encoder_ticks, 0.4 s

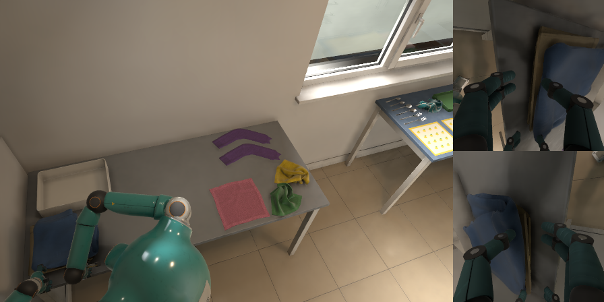R joints 106 3 -105 92 79 -86 -25, 371 44 55, 39 -38 -84, -61 57 -55, 42, tips 0 -30 146, 12 29 146, -12 28 146. L joints 90 68 -109 112 -121 25 40, 481 175 54, 39 -37 -84, 61 -58 54, 42, tips 0 30 146, 12 -29 147, -12 -29 147. Torso joints 488. Base. Camera -385 295 1567, 25 -60 -76, -89 -46 7
3257,2087,854,3089,2949,1067,1766,42,0,-30,146,12,29,146,-12,28,146,3067,2817,806,3325,670,2335,2505,42,0,30,146,12,-29,147,-12,-29,147,488,0,0,2048

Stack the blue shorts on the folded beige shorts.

3254,2119,889,3119,2966,1090,1757,42,0,-30,146,12,29,146,-12,29,146,3144,2809,746,3331,796,2367,2433,42,0,31,146,12,-30,147,-12,-29,147,488,0,0,2048
